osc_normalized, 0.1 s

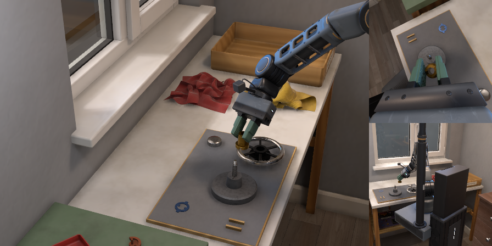R 531 -113 169, 44 59 -68, 81 -59 1, 23. Base. Camera 649 1196 1018, 2 -85 -53, -100 -2 -1

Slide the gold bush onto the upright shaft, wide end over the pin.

[0.006, 0.005, -0.004, 0.000, 0.000, 0.000, 0.75, 0.000, 0.000, 0.000]
